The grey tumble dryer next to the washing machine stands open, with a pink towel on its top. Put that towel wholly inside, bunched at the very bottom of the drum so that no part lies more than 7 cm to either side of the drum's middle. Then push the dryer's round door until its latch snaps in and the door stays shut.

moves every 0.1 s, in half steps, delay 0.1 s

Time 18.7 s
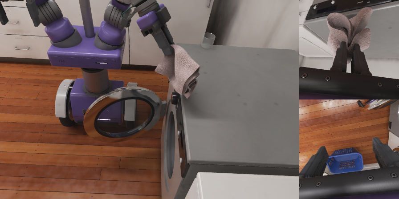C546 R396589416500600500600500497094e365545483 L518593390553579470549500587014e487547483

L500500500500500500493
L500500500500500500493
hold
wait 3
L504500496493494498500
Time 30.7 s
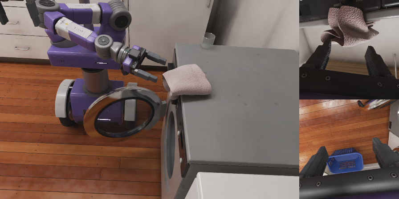C546 R396589416500600500600500497094e365545483 L513622402591514462541467585076e397603465

L503502497532502488500
L503502497533502487500
L503502497532504488500
L504502499532504488505
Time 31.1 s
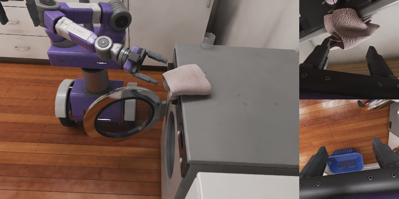C546 R396589416500600500600500497094e365545483 L514623402592515464538443573077e398601464

L504504499532502488500e507484496
L503504497532502488500
L503502497532504488500
L504502499532504488504
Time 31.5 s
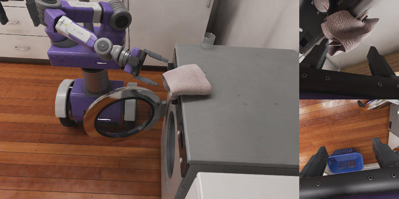C546 R396589416500600500600500497094e365545483 L515623401592516465534426558082e400599463

L503504497532502488500
L503502497532502488500
L503502497533504487500
L503502497533504487505
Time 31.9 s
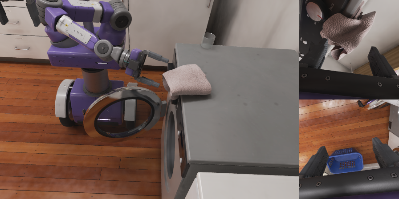C546 R396589416500600500600500497094e365545483 L516624401593515467527410534086e401596462

L503502497532502488500
L503502497532502488500
L504502499532504488500
L510502496530502489503
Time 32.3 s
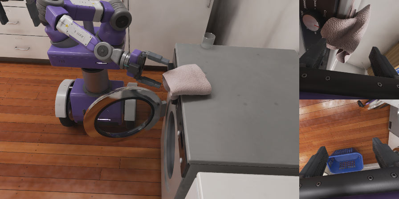C546 R396589416500600500600500497094e365545483 L516624400594515468520403513091e403594461

L536504487522500491500
L561504478513498494500
L561504481506496498500
L545502487
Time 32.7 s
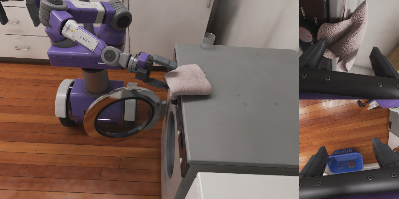C546 R396589416500600500600500497094e365545483 L525625397595514471513401496094e408595455

L523500493500498500500
hold
hold
hold
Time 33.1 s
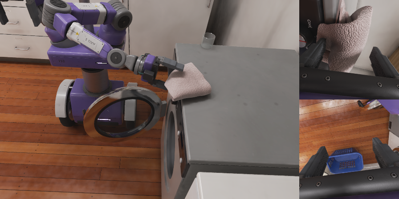C546 R396589416500600500600500497094e365545483 L530625396595514473513401496094e413596450

hold
hold
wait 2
L480502507
L455502513
